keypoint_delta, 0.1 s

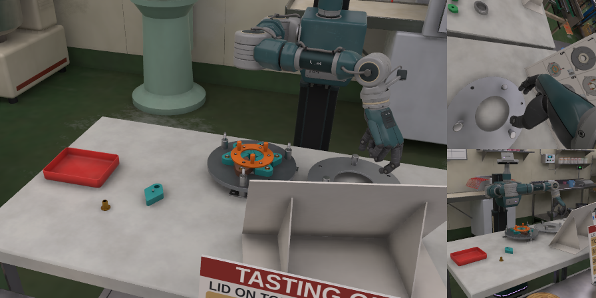R 383 580 917, -15 96 24, 53 29 -80, 61, tips 15 9 125, 24 85 126, 7 85 125, -10 40 66, -21 39 59. Base. Camera 718, 1 52 85, 100 -2 0

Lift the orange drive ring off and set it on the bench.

R444483513518503501500498500t500500500i500500500m500500500r500500499l500500500 B500500500
